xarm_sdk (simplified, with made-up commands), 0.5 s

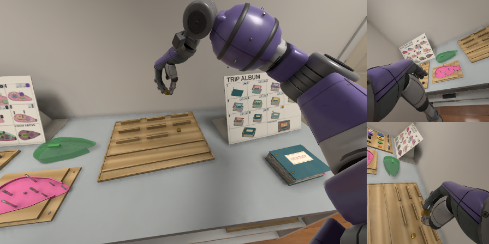R 569 -198 258, 0 0 -100, 90 43 0, 14, tips 15 33 124, 24 61 125, 6 62 124, -10 42 56. L 290 379 362, 0 0 -100, -100 0 0, 96, tips 15 12 123, 21 -106 124, 4 -106 125, -13 -107 122. Base. Head -29 39. Camera 177 -43 449, 68 -38 -63, -49 -87 0
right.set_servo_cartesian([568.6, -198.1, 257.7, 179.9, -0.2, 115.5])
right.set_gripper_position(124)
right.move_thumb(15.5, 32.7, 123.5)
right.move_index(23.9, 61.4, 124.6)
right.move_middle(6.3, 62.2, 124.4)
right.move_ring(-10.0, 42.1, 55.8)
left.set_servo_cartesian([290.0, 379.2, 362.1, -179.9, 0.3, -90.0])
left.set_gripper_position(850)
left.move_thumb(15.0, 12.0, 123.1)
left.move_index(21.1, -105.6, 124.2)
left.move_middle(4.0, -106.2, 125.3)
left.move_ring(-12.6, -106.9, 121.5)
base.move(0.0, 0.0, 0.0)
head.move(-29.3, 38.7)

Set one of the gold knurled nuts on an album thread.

right.set_servo_cartesian([568.7, -197.8, 257.9, 179.9, -0.2, 115.5])
right.set_gripper_position(0)
right.move_thumb(16.5, 46.5, 119.2)
right.move_index(22.8, 55.4, 123.0)
right.move_middle(5.9, 56.0, 122.3)
right.move_ring(-10.0, 41.7, 56.5)
left.set_servo_cartesian([290.0, 379.7, 361.8, -179.9, 0.2, -90.0])
base.move(-3.0, 20.1, -9.5)
